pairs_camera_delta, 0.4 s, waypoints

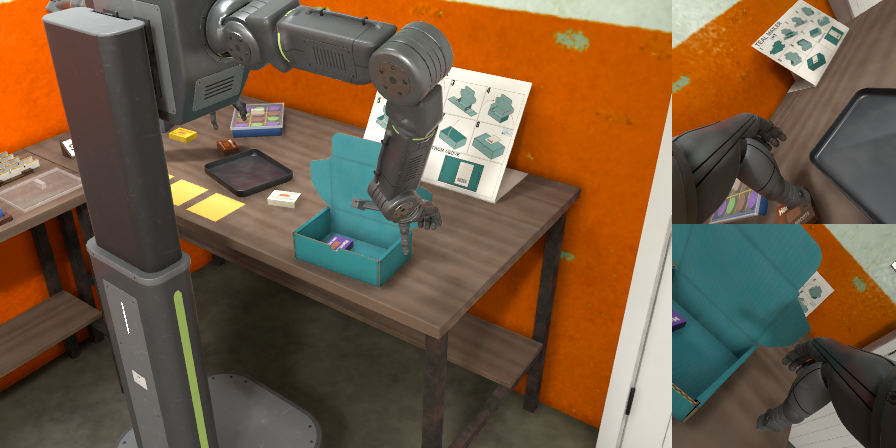R 157 24 1435, 12 77 63, 49 -60 63, 68, tips 12 -1 105, 17 80 105, 3 79 105, -11 80 102, -23 80 90. L -291 -282 1976, 21 81 55, -92 36 -18, 68, tips 12 1 105, 18 -79 105, 3 -79 105, -11 -80 102, -23 -78 91. Base. Camera 879, -3 -86 -51

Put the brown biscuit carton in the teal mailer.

R: position x=+1 y=+1 z=+0 rotation rx=+0.2 ry=-0.4 rz=-0.3 grip=-1 thumb thumb_x=+0 thumb_y=+0 thumb_z=+0 index index_x=+0 index_y=+0 index_z=+0 middle middle_x=+0 middle_y=+0 middle_z=+0 ring ring_x=+0 ring_y=+1 ring_z=+0 little little_x=+0 little_y=+1 little_z=+0 | L: position x=-19 y=-16 z=+66 rotation rx=-1.6 ry=-5.5 rz=+1.7 grip=-1 thumb thumb_x=+0 thumb_y=-1 thumb_z=+0 index index_x=+0 index_y=+2 index_z=+0 middle middle_x=+0 middle_y=+0 middle_z=+0 ring ring_x=+0 ring_y=+1 ring_z=+0 little little_x=+0 little_y=-3 little_z=-1 | base forward=+0 left=+0 turn_left=+0.0
